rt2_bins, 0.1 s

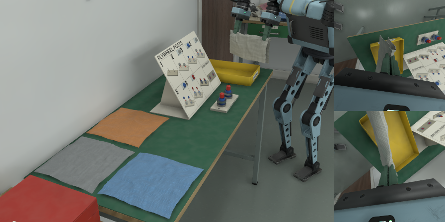R 496 -123 212, 32 4 -95, 93 18 33, 2. L 466 62 212, 33 6 -94, 93 17 33, 2. Base. Camera 1779 1307 721, -45 -77 -46, -85 52 -4

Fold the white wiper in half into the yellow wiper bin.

0 140 127 128 129 124 135 248 135 126 128 128 125 134 247 128 128 128
